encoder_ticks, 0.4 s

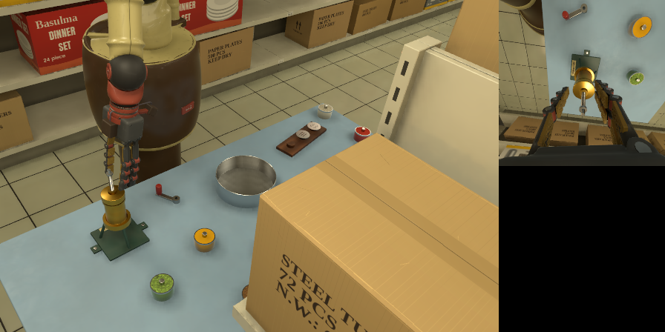R joints 49 14 41 96 -22 25 66, 342 -432 220, -6 -18 -98, 99 -10 -5, 57. Torso joints 412. Base. Camera 1043 -973 977, -39 66 -64, 82 56 8
2609,2208,2510,3140,1792,2335,2801,57,412,0,0,2048

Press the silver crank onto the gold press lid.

2448,2046,2680,3171,1364,2386,3309,38,412,0,0,2048
